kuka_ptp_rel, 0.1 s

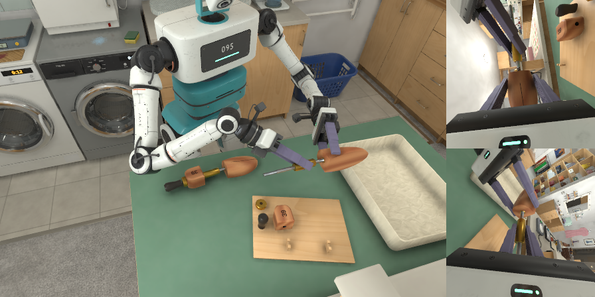R joints 39 29 -38 120 -145 64 -36, 566 -33 1035, 71 54 -44, 63 -23 74, 24. L joints 25 32 -35 108 -137 17 -90, 599 44 1037, 75 -66 1, 1 0 -100, 70. Torso joints 369. Base. Camera 851 -545 1687, -54 41 -74, 60 80 0

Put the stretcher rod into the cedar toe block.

R: PTP_REL {A1 1.94, A2 -0.84, A3 1.24, A4 -2.53, A5 5.12, A6 2.89, A7 1.56}
R: GRIP(0.2)
L: PTP_REL {A1 -0.03, A2 0.06, A3 0.02, A4 0.06, A5 0.03, A6 -0.01, A7 0.01}
L: GRIP(60.4)
